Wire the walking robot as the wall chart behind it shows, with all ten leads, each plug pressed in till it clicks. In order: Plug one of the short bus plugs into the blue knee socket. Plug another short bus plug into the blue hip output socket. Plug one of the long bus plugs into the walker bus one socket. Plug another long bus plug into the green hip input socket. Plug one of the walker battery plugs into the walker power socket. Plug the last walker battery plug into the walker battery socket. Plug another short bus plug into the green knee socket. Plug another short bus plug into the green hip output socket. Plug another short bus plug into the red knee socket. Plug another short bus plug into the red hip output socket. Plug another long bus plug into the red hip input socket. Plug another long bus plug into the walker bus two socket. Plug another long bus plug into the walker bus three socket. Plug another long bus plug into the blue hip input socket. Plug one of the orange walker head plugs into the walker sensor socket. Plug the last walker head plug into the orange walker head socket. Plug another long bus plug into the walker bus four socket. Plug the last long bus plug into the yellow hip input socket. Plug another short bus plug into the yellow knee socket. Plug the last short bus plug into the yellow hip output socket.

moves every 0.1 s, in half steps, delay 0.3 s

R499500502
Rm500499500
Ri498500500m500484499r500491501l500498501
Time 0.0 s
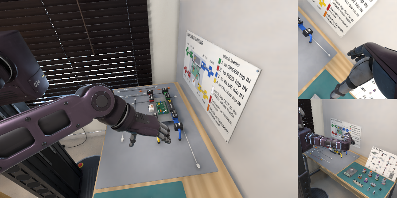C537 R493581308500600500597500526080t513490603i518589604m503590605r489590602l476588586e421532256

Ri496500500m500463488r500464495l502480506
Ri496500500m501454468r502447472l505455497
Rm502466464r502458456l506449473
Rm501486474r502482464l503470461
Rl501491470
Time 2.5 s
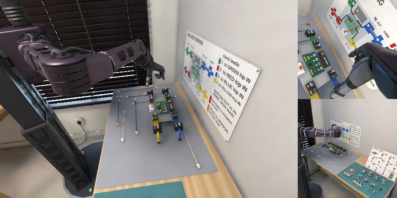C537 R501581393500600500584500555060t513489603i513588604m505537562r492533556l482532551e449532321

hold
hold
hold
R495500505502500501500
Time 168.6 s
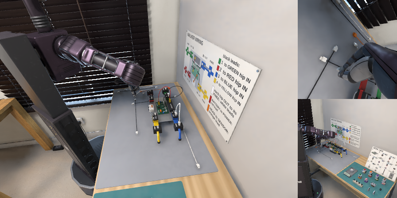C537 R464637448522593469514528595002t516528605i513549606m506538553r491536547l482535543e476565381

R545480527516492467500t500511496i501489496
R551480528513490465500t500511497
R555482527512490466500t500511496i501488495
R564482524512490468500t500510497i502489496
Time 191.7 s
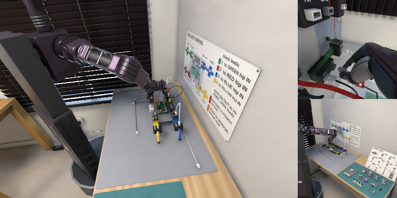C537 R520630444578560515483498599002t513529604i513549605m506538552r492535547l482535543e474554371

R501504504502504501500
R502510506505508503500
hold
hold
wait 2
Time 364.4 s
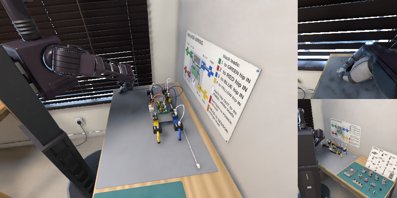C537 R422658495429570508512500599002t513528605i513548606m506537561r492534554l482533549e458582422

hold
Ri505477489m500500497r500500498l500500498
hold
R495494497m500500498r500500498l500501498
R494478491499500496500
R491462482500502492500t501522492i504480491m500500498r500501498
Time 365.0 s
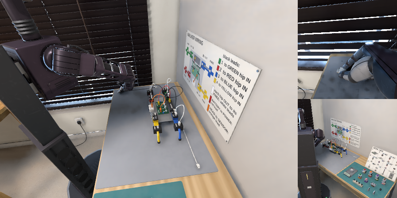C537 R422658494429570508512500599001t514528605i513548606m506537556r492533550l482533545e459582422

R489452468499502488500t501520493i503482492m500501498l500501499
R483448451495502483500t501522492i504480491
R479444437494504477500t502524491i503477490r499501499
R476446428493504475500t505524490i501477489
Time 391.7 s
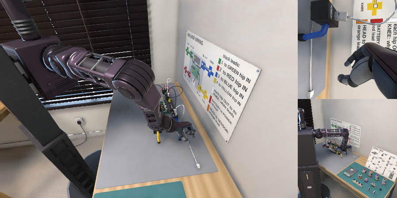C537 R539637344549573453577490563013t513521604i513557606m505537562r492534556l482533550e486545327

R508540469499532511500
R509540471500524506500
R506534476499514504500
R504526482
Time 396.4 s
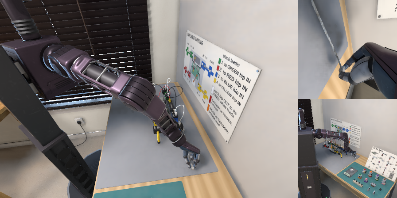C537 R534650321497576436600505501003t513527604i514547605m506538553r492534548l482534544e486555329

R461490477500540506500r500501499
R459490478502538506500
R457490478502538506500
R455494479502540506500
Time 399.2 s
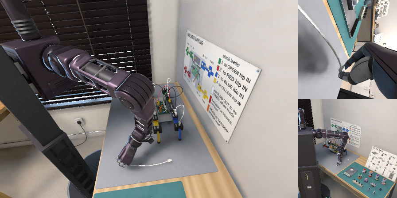C537 R455650329435576510485500401003t514527604i514548605m506538553r491536547l482535543e485553327

R481512524495508503500t501516494
R487516520496506501500
R491518513498504501500
R495518505
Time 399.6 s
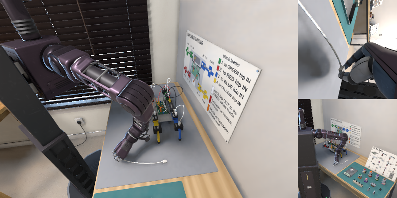C537 R448652337436576511475493403003t514527604i514548605m506538553r491536547l482535543e485560329

R498516501
R500512500
R500506500
hold
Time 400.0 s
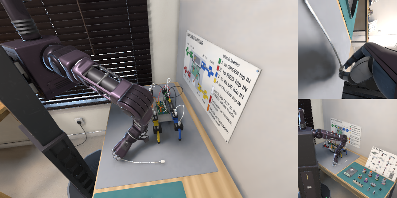C537 R447656339435575512473492404002t514528604i513548606m506538553r491536547l482535543e484564330

hold
Rt500507498i501493498
Rt500499500i500499500
R499500502t500498500i500502500
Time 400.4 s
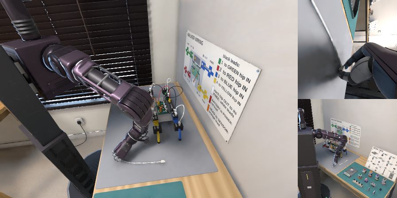C537 R447657339435575512473492404002t514528604i513548606m506538553r491536547l482535543e484565330

Rt501496500i500504500
Rt500494500i499509499m500500502r500500501l500500501
Ri499507499m500501503r500498505l501498502
Rt499498500m500500504r500499504l500498504
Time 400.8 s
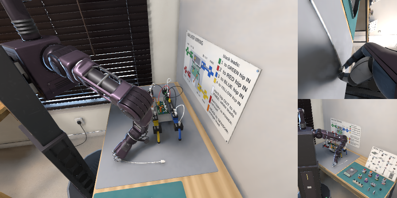C537 R447657339435575512473492404006t514525604i513551606m506538553r491536547l482535543e484565330

Ri500501500m500497505r500498504l500499503
Rm500498504r500500504
Rm500499503r500500504l500501503
Rm499501503
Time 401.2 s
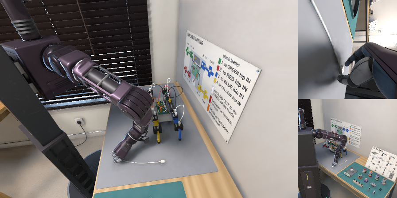C537 R447657339435575512473492404014t513521604i513558605m506537558r492534551l482533546e484565330

Rm500500502l500500501
Rl501500501
Rm500500501
R502494499
R506488500l500499501
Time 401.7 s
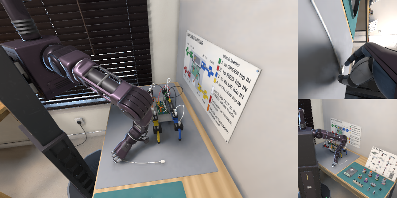C537 R447657339435575512473492404013t513521604i513558605m506536562r492534555l482534549e484565330

R512480499501498498500
R516472500503496497500
R516468500509492494500
R513470503516488491500
R509474504524484487500
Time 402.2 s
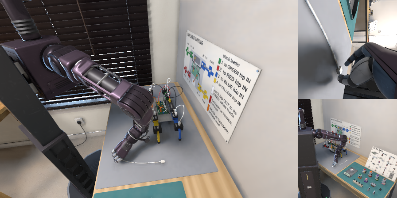C537 R448655339436576512473492404013t513521604i513558605m505536562r492534555l482533550e484563329

R506474507527482486500
R504476507527480485500
R503478505524482487500
R501484504518488491500
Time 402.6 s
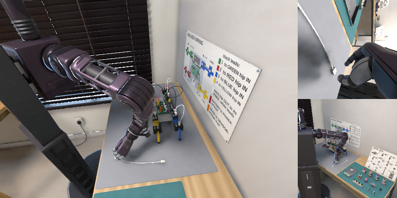C537 R451649339440578516482507402013t513521604i513558605m505536562r492534555l482533550e486551327

R501488504513492494500
hold
hold
hold
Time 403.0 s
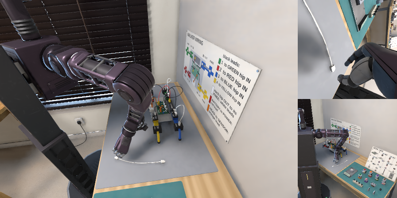C537 R452645340444580522493522403013t513521604i513558605m505536562r492534555l482533550e486545326

B500500499
B496499489
B489498472
B481496454
B476496442
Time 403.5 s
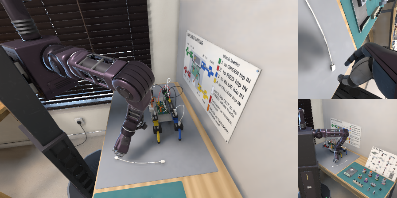C537 R452645340445580523495525403013t513521604i513558605m505536562r492534555l482533550e485543325

B475496439
R496498501499500498500 B478496444
B483496457
R502500506 B490498476
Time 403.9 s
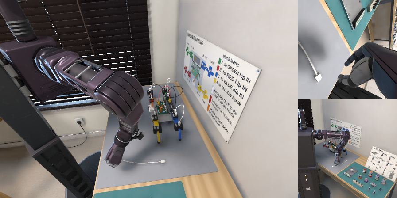C537 R445645326448580529484524404013t513521604i513558605m505536562r492534555l482533550e476543308

hold
hold
hold
hold
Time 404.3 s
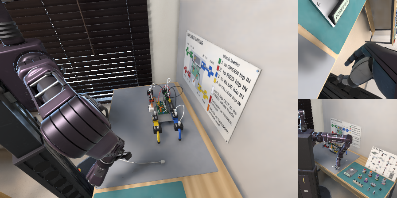C537 R435645310452580536472525407013t513521604i513558605m505536562r492534555l482533550e464543289

hold
hold
hold
hold
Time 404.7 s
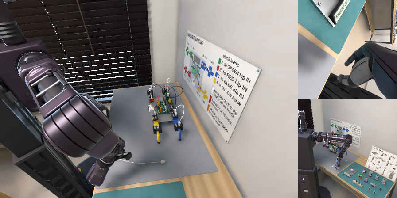C537 R435645311452580535472524407013t513521604i513558605m505536562r492534555l482533550e464543289

R503500505503496497500t500504499i500496499
R510502508509492495500t499500500i500499500
R520506511516486491500t500505499i501495499m500500499l500500499
R527508517521482486500t500498501i500502501m500501500l501500500
R530508521526478483500
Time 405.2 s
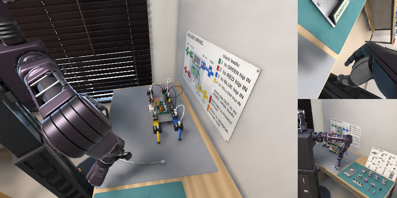C537 R435645311452580535473525407012t513522604i513557605m505536562r492534555l482533550e464543289

R533506522529476484500m500500501
R533506522529474484500t500499500
R533504522526474483500
R529502523526474483500
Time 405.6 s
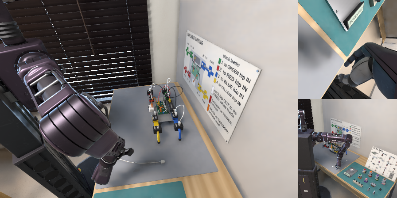C537 R441646315455578542490542410012t513522605i513557606m505537562r492534555l483533550e464541289

R527500524526472483500
R528500526526472483500
R527498524524472483500
R525496524525472485500
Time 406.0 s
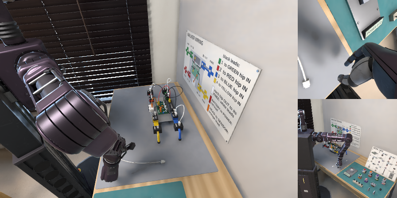C537 R447647319455575548509557418013t513521604i513558606m505536563r492534555l483533550e464540289

R523496525525470485500
R521496525524470483500
R521496525524470483500
R519494524523470484500
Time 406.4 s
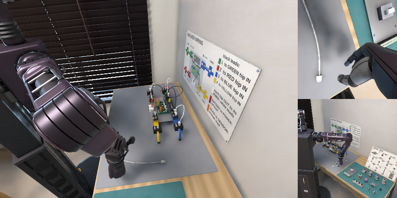C537 R452647324453571552531568434013t513521604i513558606m505536563r492534555l483533550e464538289

R516494523523470484500
R514494523523468484500
R514496521521468484500
R512496522521468484500
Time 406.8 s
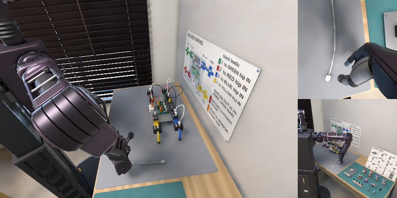C537 R457646328449568553551573455013t513521604i513558606m505536563r492534555l483533550e464538289

R510496522521470484500
R510496520521468484500
R507496519521468484500
R507496517519468485500
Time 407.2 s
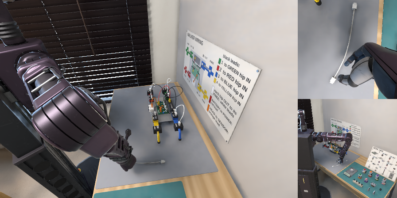C537 R460645332445566551567572480013t513521604i513558606m505536563r492534555l483533550e464538289

R505496517519468485500
R502498514518466483500
R502498514520466482500
R501500512521466484500
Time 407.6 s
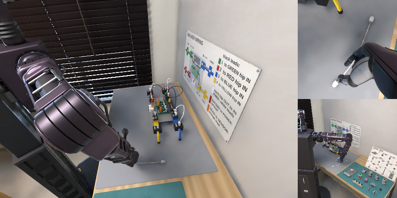C537 R461644336440565547577564509013t513521604i513558606m505536563r492534555l483533550e464540289

R497500511519466485500
R496502509517466485500
R496502509517466485500
R494504508517466485500
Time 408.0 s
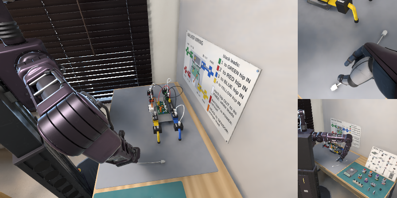C537 R462644338438566542578553533013t513521604i513558606m505536563r492534555l483533550e464542289

R493504506519466485500
R493506504519464485500
R492506502517464485500
R490508501517464485500
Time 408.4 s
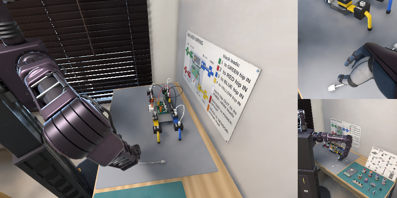C537 R461645340435568534571537560013t513521604i513558606m505536563r492534555l483533550e464546289

R487508499517466487500
R487508497517464487500
R486508495515464488500
R486510493516464490500
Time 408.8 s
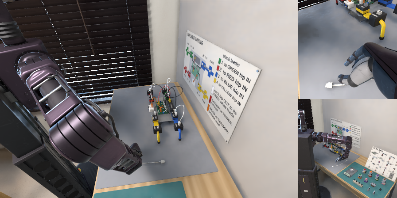C537 R459646340435571526556522580013t513521604i513558606m505536563r492534555l483533550e464550290

R486512493516466490500
R482518496512472493500
R479520499509480494500
R480520501505490497500
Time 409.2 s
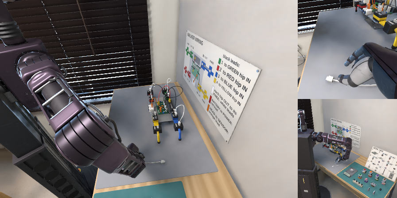C537 R457648338435574519536508593013t513521604i513558606m505536563r492534555l483533550e464554291

R486516502
R492508502500498500500
R497502503
hold
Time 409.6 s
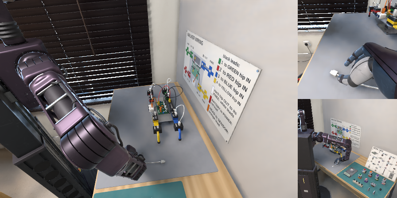C537 R453652337436575515524501597013t513521604i513558606m505536563r492534555l483533550e463559291

hold
hold
R496504501499506498500i500499500
R490508503499512498500
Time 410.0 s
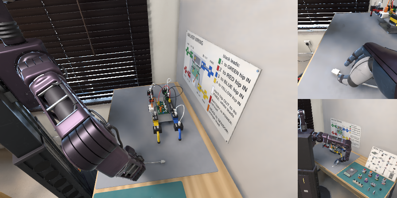C537 R452653337436575515523501597013t513521604i513558606m505536563r492534555l483533550e463559291

R485514504499516498500
R481518505499516496500
R481518505499512498500
R483516505
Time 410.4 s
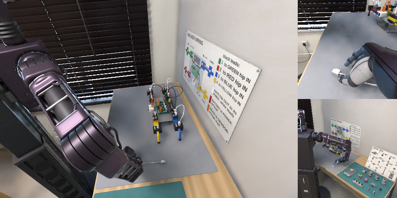C537 R451654338437576518528501596012t513521604i513557606m505536563r492534555l483533550e463559291

R489512505
R491508505
R495504503
Rt500501500
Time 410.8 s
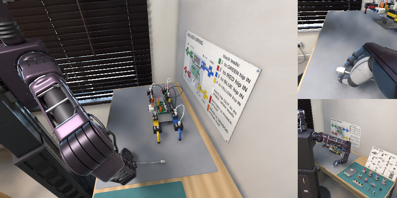C537 R448658339440576522535500594012t513521604i513557606m505536563r492534555l483533550e461563291

Rt500505500i500494500
hold
Ri500493500
Rt500504500i501492499
Rt500504500i501491499
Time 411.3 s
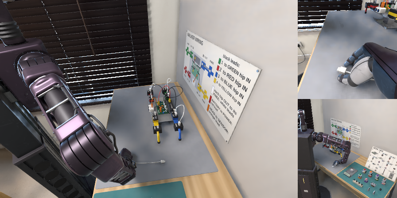C537 R448658339440577522535500594008t513524604i513555606m505536563r492534555l483533550e461563291

Rt500504500i501490499
Rt499501500i500495499
Rt500508497i501488495m500500499r500500499l500500499
Rt501516494i503481491m500500497r500500497l500500498
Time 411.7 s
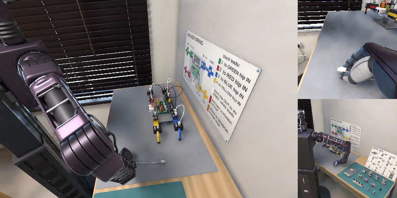C537 R448658339440577523535500594003t513527605i513551607m505536563r492534555l483533550e461563291

Rt502520492i504477489
Rt502520492m500500497l501500498
Rm500500497r500500498l501500498
Rr500500498
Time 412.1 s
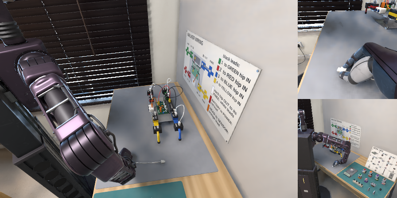C537 R447658339440576522535500594001t513529604i513549606m505536560r492534553l482533548e461563291

Rm500500497r500500498l500500498
hold
Rm500500497r500500498l500500498
R497494503503498495500
R498480507506494490500
R499470513512490484500t501516494i502481492m500501498r500501498l500501499
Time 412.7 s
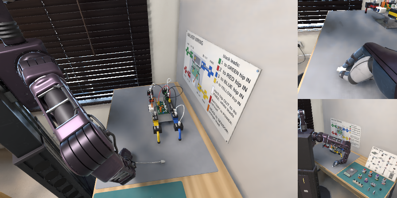C537 R447658339440577522535500594001t514529604i514549606m505537555r492534550l482533545e461563291

R500470515517486479500t501510497i501487496
R498476517520482474500t501508497i499489496
R499482519520480474500t503508498r500501499l500501499
R499486519522480473500t504509497
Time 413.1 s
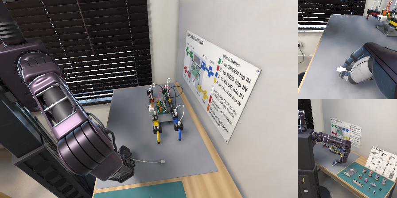C537 R447654340445580524530492595001t512529604i517549606m505537553r492534548l482534544e461560290

R498488517522480475500t503510497i501490497r499501500
R498490517523478477500
R500492516523478477500
R500494516523476477500
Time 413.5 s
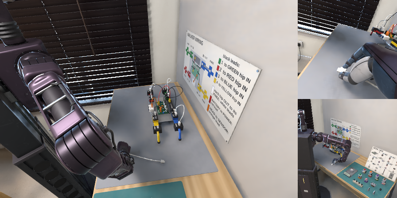C537 R447651344458585530511472595003t514527604i513548606m505538552r492535547l482535543e461559289

R498494517521476478500
R499494519521476480500
R501494518521476480500
R501494518521474480500
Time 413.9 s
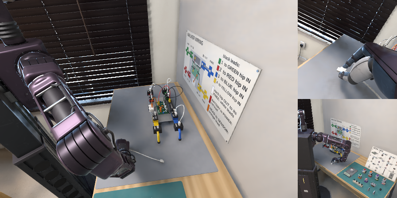C537 R448650347465586537493458591003t514528604i513549606m505538552r491535547l482535543e461560290

R503494518522474482500
R503492518522474482500
R505490519520474480500
R506490521520472480500t500510497i502490496r500501499
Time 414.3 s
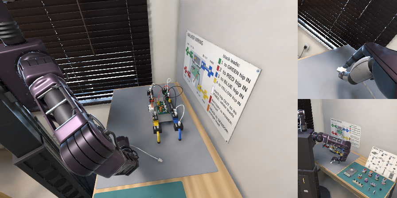C537 R448648351470584545469447578003t514528604i513549606m505538552r491535547l482535543e461564291

R508488523517472479500
R513486524517472479500
R515480527515474477500
R523476531512476474500
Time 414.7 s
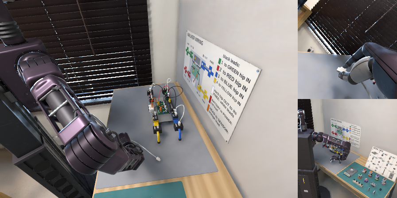C537 R450646355473581551447443563003t514528604i513549606m505538552r491536547l482535543e462566293

R530466535507482471500
R541460537500492469500
R547456537494504471500t500511496i502489496
R551456534491516473500t500513496i502487496
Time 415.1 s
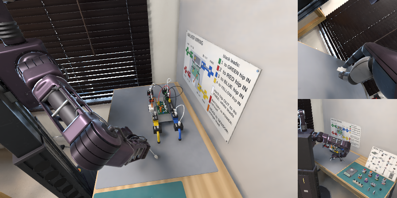C537 R455641361479581554428449547003t514528604i514549606m505538552r491536547l482535543e464564294

R550462532490524478500t500511496i501489496
R548470526489530480500t501513496i502487495
R547478522490534484500t501510497i502490496
R546486519491536488500t501511497i502489496
